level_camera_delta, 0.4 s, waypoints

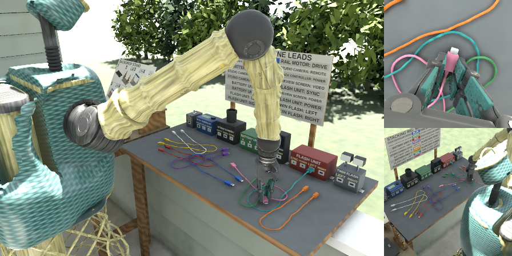R 267 704 1009, 0 100 0, -100 0 -1, 17. Base. Camera 739, -1 38 92, 100 2 0

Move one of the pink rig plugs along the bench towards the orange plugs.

R500510500500500499483 B500500500
